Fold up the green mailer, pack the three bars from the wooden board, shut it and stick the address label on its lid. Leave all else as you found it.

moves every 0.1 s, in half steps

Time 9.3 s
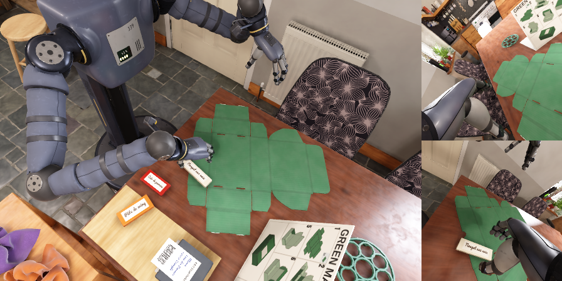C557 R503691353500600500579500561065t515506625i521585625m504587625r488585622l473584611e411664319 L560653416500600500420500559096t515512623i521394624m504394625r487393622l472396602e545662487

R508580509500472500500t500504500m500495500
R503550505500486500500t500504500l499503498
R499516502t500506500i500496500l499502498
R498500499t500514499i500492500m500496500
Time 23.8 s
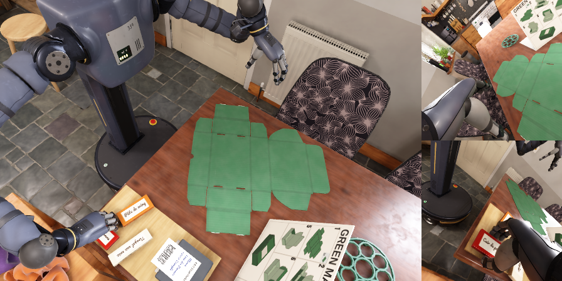C557 R432712300500600500561500579055t516515624i521585625m504585625r487585622l472581609e361637322 L560653416500600500420500559096t515512623i521394624m504394625r487393622l472396602e545662487

Ri500502500m500504500r500502500
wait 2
Rl500501500
hold
Rt499499500l499501500
Rl499502500
hold
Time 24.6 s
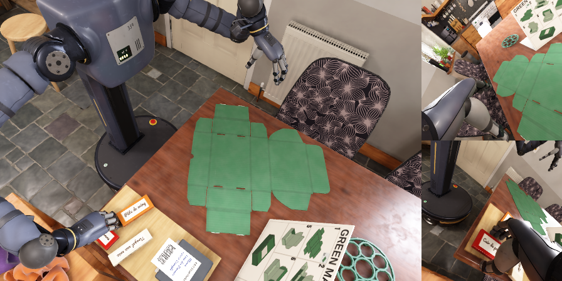C557 R432712300500600500561500579064t515508624i521586625m504588625r487586622l472588609e361637322 L560653416500600500420500559096t515512623i521394624m504394625r487393622l472396602e545662487

R500492500l500501500 L499506502500498500500t500497501i500503501m500503500r500504500l500502501
R502456501 L496540505501490502500t500492502i500504501e498502535
R512420503500502500500l500499500 L495576511501482504500t500497501i500502501m500503500e495494567
R540420513499512502500t500505500i500498500m500499500 L494592515502474507500t500494500i500506500m500505500r500505500l500501501e493494567
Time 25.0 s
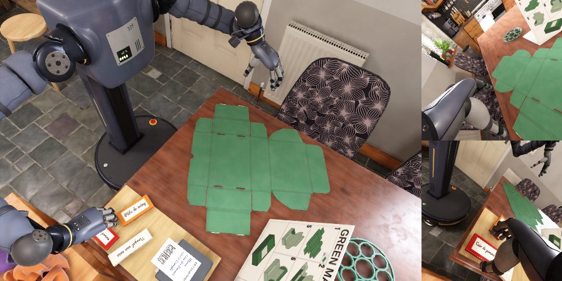C557 R434700300500600499562500578064t515508624i521586625m504588625r487586622l472588609e360633323 L559664418498600501414498551095t515507625i521398625m504397625r488397622l472398603e545662494

R572440525499522504500t500501500i500499500m500497500r500499500 L494594515502468509500t500493500i500509500m500509500r500509500l500504502e493492548
R591468530499526504500t500505500i500498500m500498500 L492594512502464509500t500497500i500502500m500501500r500506500l500505503e489508530
R598486528499526504500t500499500i501500500m500500499e542554485 L495594511504464507500t500487501i500506501m500504500r500506500l500507503e484526514
R599492530499526502500m500499500 L495594511504464507500t500495500i500507500m500507500r500505500l500501501
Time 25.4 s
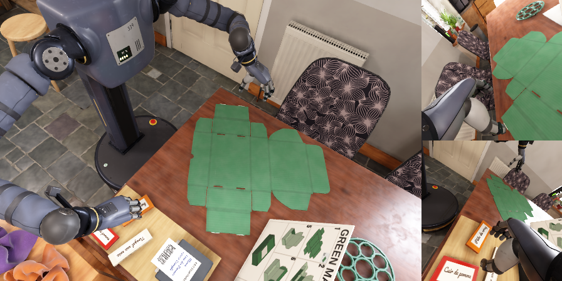C557 R453694307497600499576503565060t515511624i521584625m504586625r487585622l472588609e366641320 L557685421491600502404491527077t515497625i521406626m504403625r488406622l472404607e542664502

R601492533499528502500l500499500 L495594511502466509500t500491500i500510500m500512500r500509500l501506503
R600494535499528504500 L495594509502472507500t500494499i500508499m500512500r500505500l501511503
R601494533497526503500t500501500i499500500r500499500 L498588506503480505500t500496500i500501500m500501500r500504500l501508503
R601494531498526501500t501500500i499499500m500499500 L499554504501488502500t500485499i500507500m500503500r500505500l500506501
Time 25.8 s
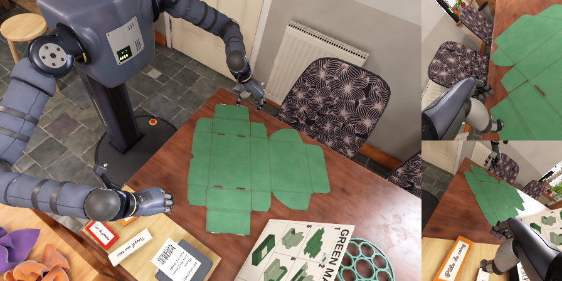C557 R475693314494600498587506549060t515510624i521585625m504585625r487585622l472587609e381652317 L556704422486599501401486508061t515490625i521414626m504413625r488413622l473412610e537672502

R602494529498528501500t500501500 L499518502500496500500t500501500i500501500m500501500
R602496523498528501500i500499500 Lt500490499i500508500m500506500
R603498517499526502500r500499500l500499500 Lt500505500i500500499m500503500
R604502507499526504500m500499500
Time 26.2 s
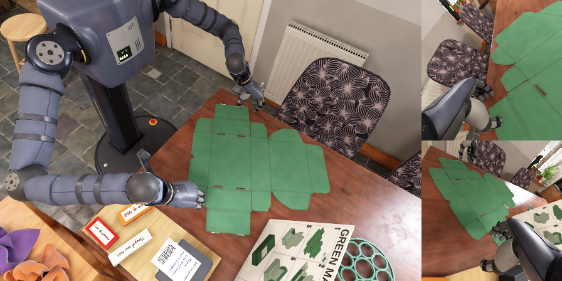C557 R498692318491600499595508530059t515510624i521584625m504584625r487584622l472586609e401659316 L556705422486599501401486507051t515484624i521420625m504418625r488417622l473415609e536673503

R604506499497526503500 Li500497500
R604508494497528503500i500499500
R604508492498528501500r500499500
R605508490498526501500m500499500
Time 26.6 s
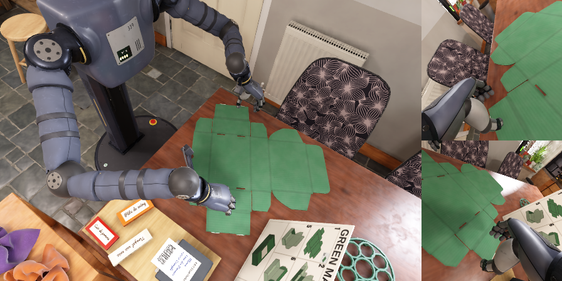C557 R521693317489599500599511510058t515510624i521583625m504583625r487583622l472585609e423661320 L556705422486599501401486507056t515488625i521417625m504418625r488417622l473415609e536673502

R603510488497526503500l500499500
R603512488497524503500t500501500i500499500
R599518489498522501500
R579544491
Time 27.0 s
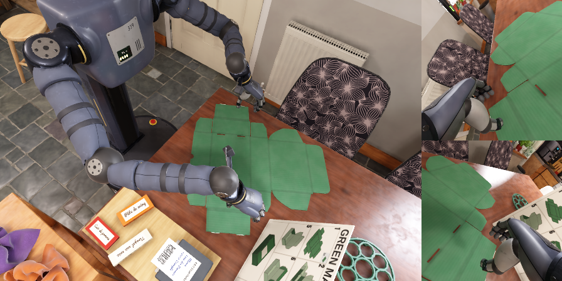C557 R543696315486599501599514493057t515511624i521582625m504583625r487583622l472584609e446656328 L556705422486599501401486507056t515488625i521417625m504418625r488417622l473415609e536673502

R554564493498504499500
R524548494
R505520495
hold
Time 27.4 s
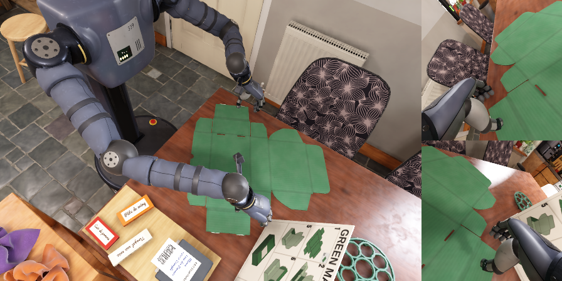C557 R548704314486599501599514493056t515511624i521582625m504583625r487583622l472584609e454656334 L556705422486599501401486507056t515488625i521417625m504418625r488417622l473415609e536673502

hold
hold
hold
R498518499 L498518499
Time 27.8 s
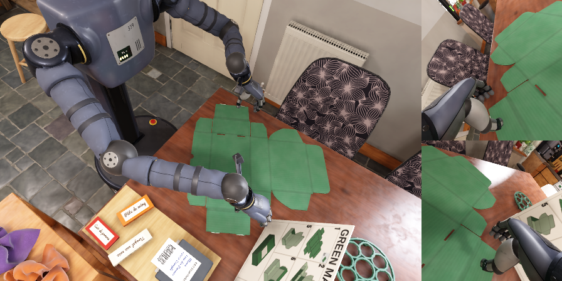C557 R548704314486599500599514493056t515511624i521582625m504583625r487583622l472584609e454656334 L556705422486599501401486507056t515488625i521417625m504418625r488417622l473415609e536673503

R496536501 L496536501
R496544501 L496544501
R496538501 L496538501
R496524501 L496524501
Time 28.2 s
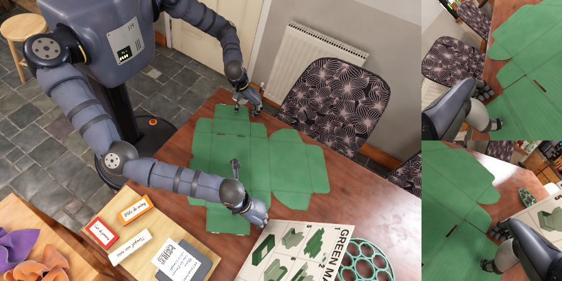C557 R547713315487599501599513493056t515511624i521582625m504582625r487583622l472584609e454660335 L556713422487599501401487507055t515488625i521418625m504418625r488417622l473415609e534676504

L496510501
hold
hold
R487504501 L485508500
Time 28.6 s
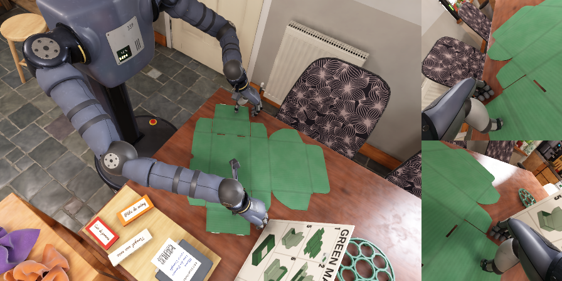C557 R547713315487599500599513493056t515511624i521582625m504582625r487583622l472584609e453660335 L555713423488599500401488507056t515488625i521417625m504418625r488417622l473415609e534676504

R475502501e469508479 L472506502i501500500e499500502
R462502504 L459506505
R454502508 L454506510i500505500
R454502510 L451506511
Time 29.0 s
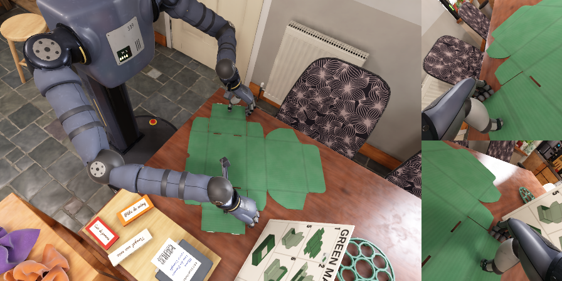C557 R539713316487599500599513493057t515511624i521583625m504582625r487583622l472584609e445663330 L547713424487599500401488507057t515488625i521416625m504417625r488417622l473415609e533677505

R454502510501502502500 L455506512i500504500
R456502510501504502500i501499500 L470506510501504502500
R456502510502508501500 L483504508501510502500i500503501
R455504512502510501500 L493504509501512504500
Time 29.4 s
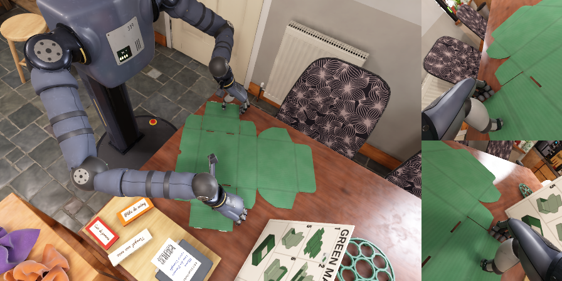C557 R529713318487599501599513488057t515511624i522583625m504583625r487583622l472584609e434667327 L542713425488599501401488512056t515488625i521418626m504417625r488417622l473415609e532677507

R457502513499512502500 L495504509501512504500m500501500
R457502513499512502500i500498500 L497506510501512502500i499503500
R456502515501512502500 L497506510501510502500
R458502515501510502500i499498500 L497506510503510503500
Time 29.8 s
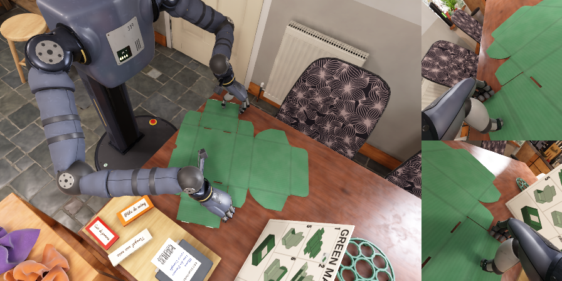C557 R520713321487599502597513480056t515511624i522582625m504583625r487583622l472584609e424669324 L542713427487599502403487520055t515488625i521418626m504418625r488417622l473415609e532675510

R462502516501510502500 L497506510503510503500
R476502510 L498506508501508502500i499502499
R491502504i500499500
hold
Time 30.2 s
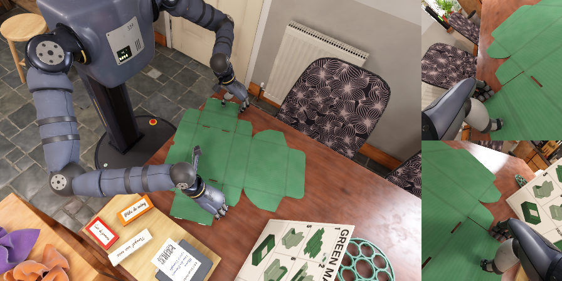C557 R516713323487599503596513476056t515511624i521582625m504583625r487583622l472584609e419670324 L542713428487599503404487524055t515488625i521420625m504418625r488417622l473415609e532674513

hold
R476502510500506500500 L499504504501506502500i500500501m500499501
R455504520500514500500 L500504508501512502500
R445502526500516500500 L499504512502516501500i500499501
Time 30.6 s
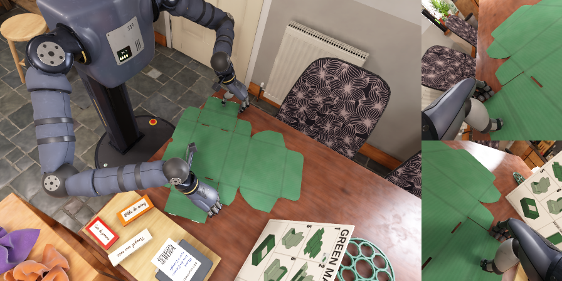C557 R510713326488599504595513470056t515511624i521582625m504583625r487583622l472584609e414671323 L542713429487599503405487530055t515489625i521419626m504418625r488417622l473415609e532673514

R446502528501516502500i501500500m500499500e454500495 L499506512502516501500i500499500
R448502529501514502500i501500500e457498496 L501506513501514502500m499499500
R449504531499514502500i500501500e459500499 L502506513501514502500i499500500
R449504533499516502500i499500500 L502506513501516502500i499500500
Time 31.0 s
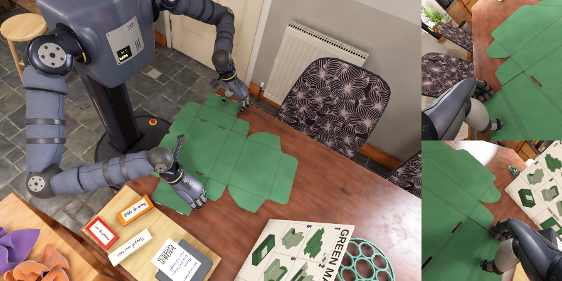C557 R499713332488599505591513460057t515511624i521583625m504583625r487583622l472584609e405671323 L543713431488599505409487540055t515489625i521418625m504418625r488417622l473415609e532669519

R449502533501516502500 L501506513501516502500
R451502534501514502500 L502506513502514501500m500499500
R454504537501514502500i500499500 L502506513502514501500
R454504539501516502500 L502506513501514502500
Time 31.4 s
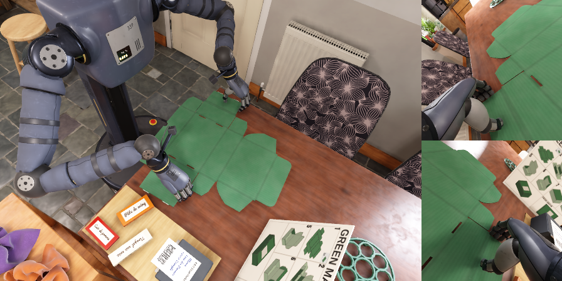C557 R488713340489599507585513450057t515511624i521583625m504582625r487583622l472584609e397672323 L543713433489599506415488551056t515489625i521417625m504417625r488417622l473415609e531666523

R455504541501514502500i500498500 L501506513503514503500
R456504539501512502500 L493506517503512503500
R457504535501508502500 L486506521501510502500
R473504523501504502500 L487506515
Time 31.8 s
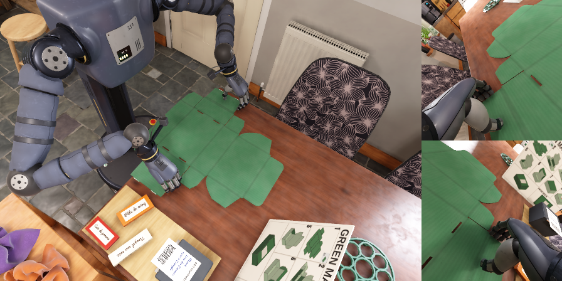C557 R479713348490599508581513443056t515511624i521583625m504582625r487583622l472584609e391673325 L542713436489599507419487557057t515489625i521416625m504417625r488417622l473415609e531662528

Ri501498501 Li500503500m500501500
Li500504500
R500504500 L498506501504500501500
R499504502
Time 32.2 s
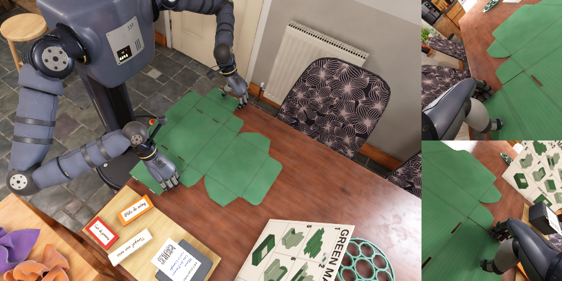C557 R478712348489599508581513443056t515511624i521582626m504582625r487583622l472584609e390673325 L542713436490599507419487557057t515488625i521416625m504417625r488417622l473415609e530662528

Rm500501500 Li500504500
Ri500499499 L497506503
R499504504500502500500 L494506507
R496504505 L489506509501502502500i501505500m501501500
hold
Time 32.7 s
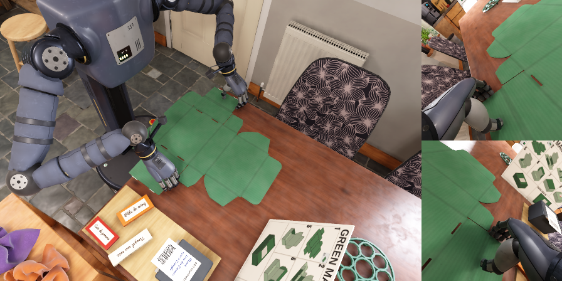C557 R478713348490599508580513442056t515511624i521581625m504583625r487583622l472584609e390673325 L541713437490599507419488558056t515488625i521417625m504417625r488417622l473415609e530661529

R500500500m500499500 L497502503
R509480492501500502500i500501500 L512488495
R517458484 L525472486
R517444484 L525456484i500498500m499500500
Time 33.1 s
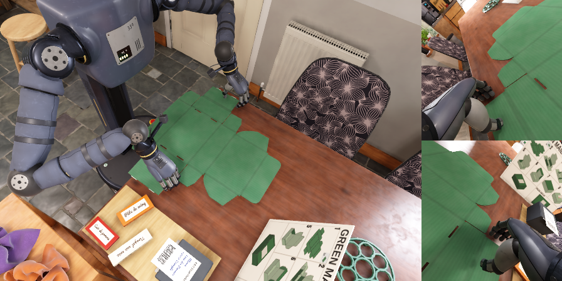C557 R480708347489599508580514442056t515511624i521582625m504582625r487583622l472584609e392672324 L543710436489599508420487558054t515488625i522421625m505418625r488417622l473415609e531661528

R512444489 L518454488i499497500
R505464495 L509468492
hold
Li500499500
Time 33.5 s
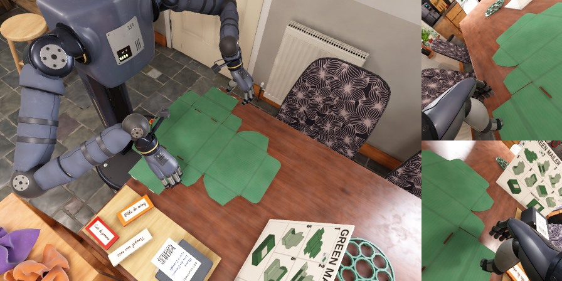C557 R481701346489599508580514442056t515511624i521582625m504582625r487583622l472584609e396670323 L545703434489599508420486558055t515489625i521419625m504418625r488417622l473415609e533660526

hold
hold
L502500499 B499500500
L505500497 B498500500
L507500496 B496500500
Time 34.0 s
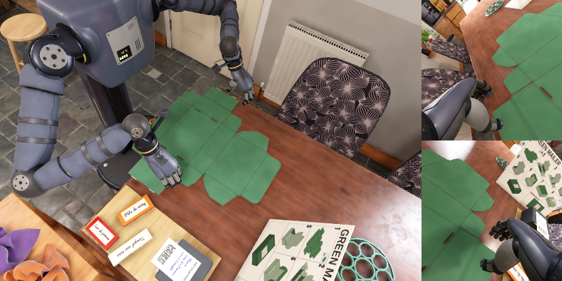C557 R481701346489599508580514442056t515511624i521582625m504582625r487583622l472584609e395670323 L546703434489599508420486558055t515489625i521418625m504418625r488417622l473415609e533660525

L510500494 B494500500
L511500491 B492500500
L513500489 B491500500
L516500486 B489500500
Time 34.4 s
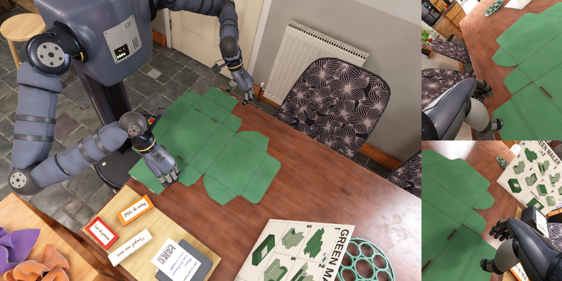C557 R478701348489599508580514442056t515511624i521582625m504582625r487583622l472584609e393670325 L546704434489599508420486558055t515489625i521418625m504418625r488417622l473415609e531661525

L521500485e511500484 B488500500
Re501496496 L521500485 B487500500
L523498484 B486500500
L524498482 B485500500
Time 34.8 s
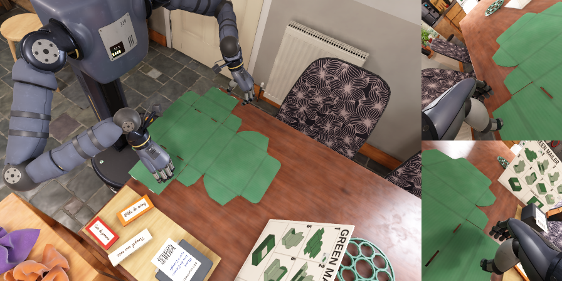C557 R474701351489599508580514442056t515511624i521582625m504582625r487583622l472584609e388670328 L546704434489599508420486558055t515489625i521418625m504418625r488417622l473415609e529662525

R499500502 L524500482 B484500500
L524500482 B484500500
L526500480 B484500500
L526500480 B484500500
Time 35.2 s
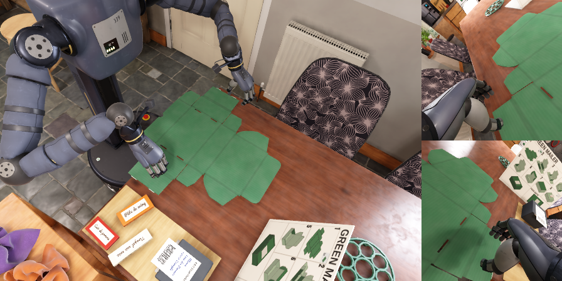C557 R469701355489599508580514442056t515511624i521582625m504582625r487583622l472584609e383670332 L546703434489599508420486558055t515489625i521418625m504418625r488417622l473415609e525663524

L526500480 B484500500
L524500482 B484500500
L524500482 B484500500
L524500482 B485500500
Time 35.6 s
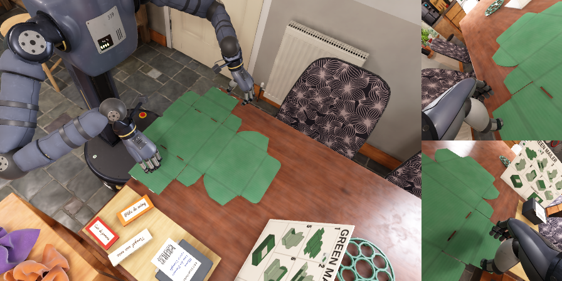C557 R463701360489599508580514442056t515511624i521582625m504582625r487583622l472584609e377670336 L546704434489599508420486558055t515489625i521418625m504418625r488417622l473415609e521664524

L521500483 B486500500
L521500485 B487500500
L518500487 B489500500
L516500488 B490500500
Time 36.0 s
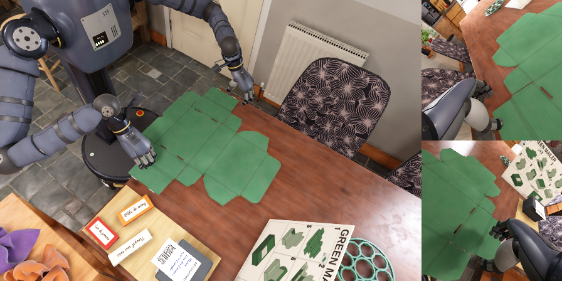C557 R458701363489599508580514442056t515511624i521582625m504582625r487583622l472584609e373670339 L546703434489599508420486558055t515489625i521418625m504418625r488417622l473415609e517665523

L515500490 B491500500
L511500491 B492500500
L508500494 B494500500
L507500496 B496500500
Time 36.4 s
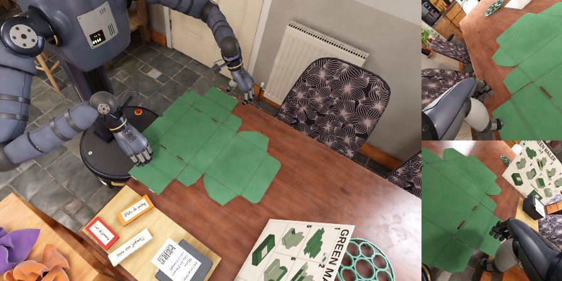C557 R455701365489599508580514442056t515511624i521582625m504582625r487583622l472584609e370670341 L545703434489599508420486558055t515489625i521418625m504418625r488417622l473415609e515665523

hold
hold
hold
R506498524488498482500t500505500i500495500m500495500r500495500l500495500 L510496494491486516500t500501500i500499500m500499500r500499500l500499500
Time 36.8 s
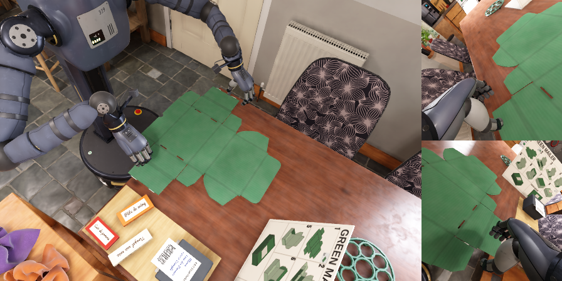C557 R455701365489599508580514442056t515511624i521582625m504582625r487583622l472584609e370670342 L546703434489599508420486558055t515489625i521418625m504418625r488417622l473415609e515665523

R513496549475496464500t500509500i500491500m500491500r500491500l500490500 L522492488485472531500t500502500i500498500m500498500r500498500l500498500
R516496561470494458500t500503500i500498500m500499500r500494500l500495500 L527490487481468538500
R515498563472494459500t501512498i500494499m500498499r500495500l500496500 L525490486481466538500t500502500i500498500m500498500r500498500l500499500
R516502567473494457500t500505500i500494500m500493500r500494500l500495500 L525492486481466536500r500499500
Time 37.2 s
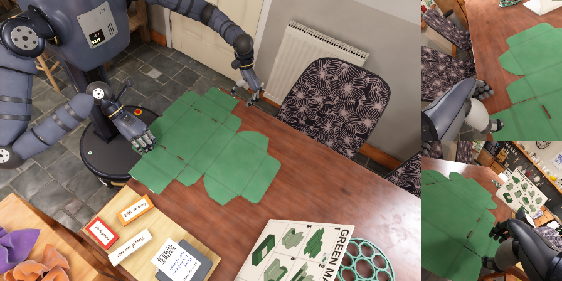C557 R459700376517598489581479446044t515519624i521576625m504578625r487575622l472577609e368678347 L550701431463593490414470542059t515490625i521416625m504416625r488415622l472413609e515666519

R517506573471494456500t500510500i500489500m500488500r500488500l500491500 L523492486481468536500t500502500i500498500m500498500r500499500l500499500
R518512582473494457500t500508501i500490501m500489501r500488500l500488500e501562561 L523492486481468536500i500499500r500499500
R518518590475496457500t500503500i500496500m500495500r500494500l501495500e506562568 L522494488481466536500t500502500i500498500m500498500r500498500l500498500
R519524595476496460500t500503500i500495500m500495500r500494500l501494500e508558573 L524496488481466536500i500499500
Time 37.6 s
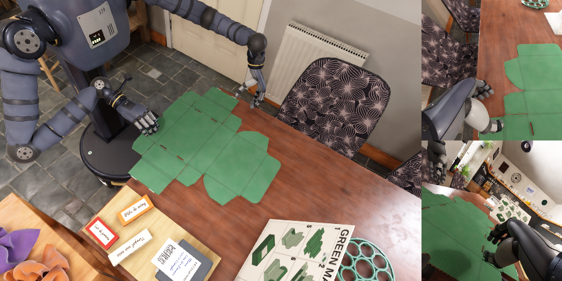C557 R464702393548583471571444456021t515529624i521565625m504565626r487563622l472565609e368691360 L554699426445577466416451526063t515492625i521414625m504414625r488414622l472411609e515668515

R517532592477496462500t500503500i500495500m500494500r500494500l500495500e513550572 L522496488481468538500t500502500i500498500m500498500r500498500
R514550577482496470500l500495500e510538559 L520494487481468538500i500499500
R511562555485498479500t500504500i500495500m500495500r500494500l500495500e508526544 L519496485483468537500t500502500i500498500l500499500
R506542529493498488500t500505500i500495500m500494500r500494500l500495500 L521496485481466536500i500499500r500499500
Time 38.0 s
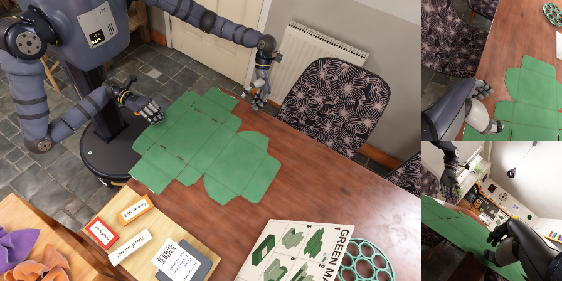C557 R468711409565566462557425467013t516532624i521560626m504559626r487557622l472560609e370700373 L558697423437553443429431515066t515494625i521413625m504413625r488412622l472410609e514670511

R502516509t499505500i500495500m500494500r500494500l500495500 L519496485481466536500t500502500i500499500m500498500r500498500l500498499
R500514500t500504500i500494500m500494500l500495500 L518496487481468538500i500499500
R501524498t500504501i500494500m500495500 L516496486481468538500i500498500l500497499
R501528496t500503501 L517498484479468536500t500501500r500499500
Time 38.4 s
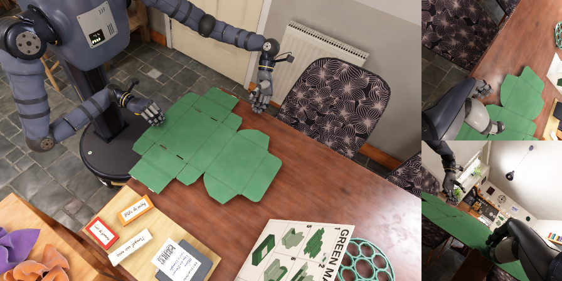C557 R468715410567564462555423468000t515540624i521553626m504552626r487551622l472554609e370700374 L563695419443525422448415510069t515495625i521411625m504411625r488410622l473411609e513673508

R501528496t500503500 L515502484478472535500t500501500m500499500r500499500
R501528498t500506498i499495498m500498499 L511510482470480531500
R502526499t501511496i499492497m500497498 L507518481469488522500
R502516499t502519492i499487495m501495497 L504516487478496510500
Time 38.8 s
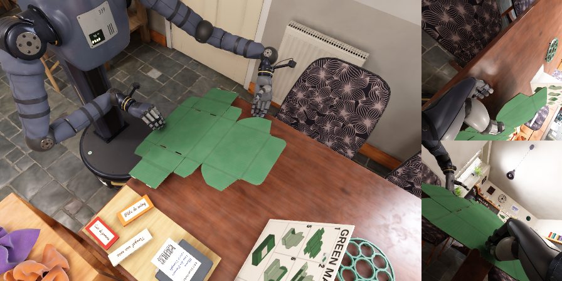C557 R469721410567564462555423468000t515543624i521552626m504550625r487551622l472553609e370701375 L566696414454496411466409522071t515496625i521410625m504410625r487410622l472408608e509678504

Rt503525487i498483492m501493496 L498506491
L482498470500508500500
Rt503523488 L462498443500516500500
Rt504526485i495484492m500492495 L456500429500518500500
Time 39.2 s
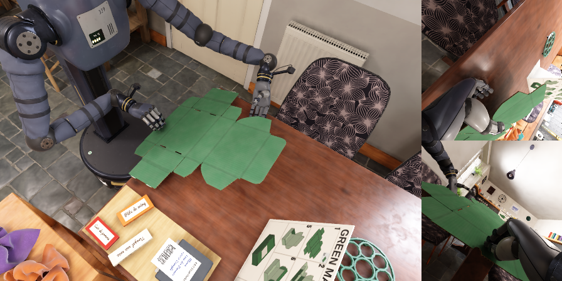C557 R469721410567564462555423468000t515548622i524548625m504550625r487551622l472553609e370701375 L562696408449492415469409527071t515496625i521410625m504410625r487410622l472408608e509678498

Rt504525486i495485493 L456502429500516500500
L455500431500514500500
Ri498483492m502491496 L456498435500510500500
Rt506521489i499485493m502492497 L472498459
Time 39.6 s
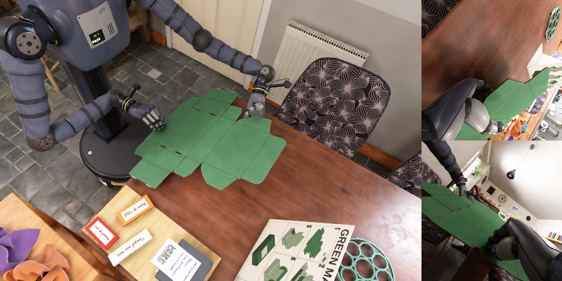C557 R469721410567564462555423468000t512549621i520549625m503550625r487551622l472553609e370701375 L552697393440491420472409531071t515496625i521410625m504410625r487410622l472408608e508677488

Rt506520489
Rt506520490
Rt506518491i499487494m502493496
hold
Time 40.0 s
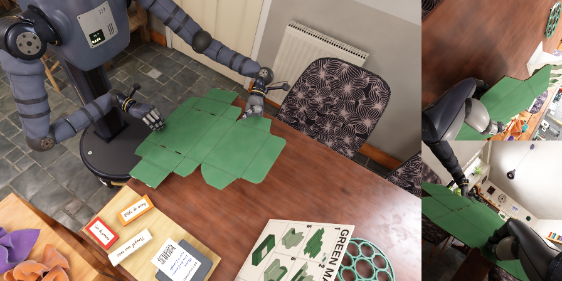C557 R469721410567564462555423468000t512549621i520549625m503550625r487551622l472553609e370701375 L551696391440492420472409531071t515496625i521410625m504410625r487410622l472408608e508678487

Rt506519490
Rt506524486i499483491m500491495
Ri499482491m500490495
R502482499
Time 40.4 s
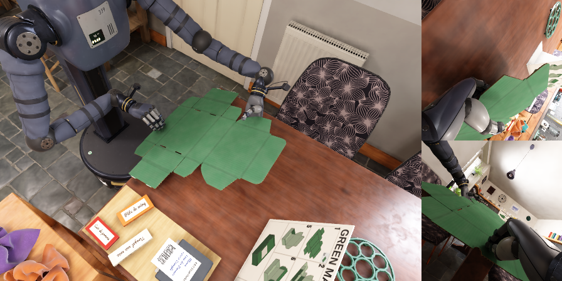C557 R469721410567564462555423468000t512550621i520548624m503551625r487551622l472553609e370701375 L551696391440492420472409531071t515496625i521410625m504410625r487410622l472408608e508678487

R505450495t507523487e509496490
R520436487m502489495r500498500l500499500e519494485
R543448475t507522488i499485493m502491496r500500499e532494484 L500500500
R560464463t507521489i499486493e540492482
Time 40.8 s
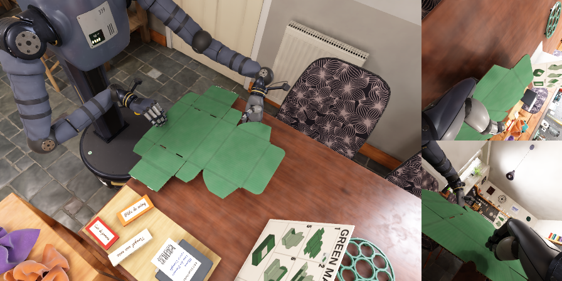C557 R474710407566564462556423468000t512550621i520548624m502550625r487549622l472552609e374700372 L551697391440492420472409531071t515496625i521410625m504410625r487410622l472408608e508678487

R566478458t506518491i499487494m503493496r500501500e542490483
R560500463t506519490l500501500e535492487
R546528471500500500500t506520490m502492496e524496494
R528542481t506522487i498485492m501491495
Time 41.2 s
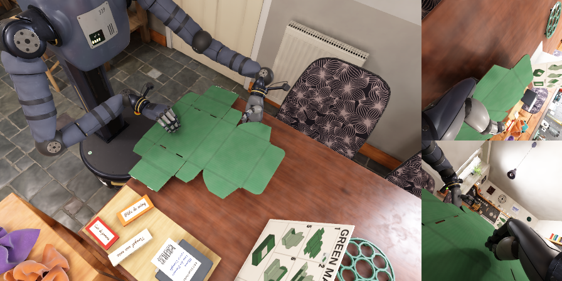C557 R486711399566564462556423468000t513550621i522548625m504551625r487551622l472553609e381698370 L551697391440492420472409531071t515496625i521410625m504410625r487410622l472408608e508678487

R511538491t506523487
R502532499t506522488i498483492m502489495r500496500l500497500
R498538499t506516492i499486495m503490497l500496500
R500540500t505511495i499489495m502490497
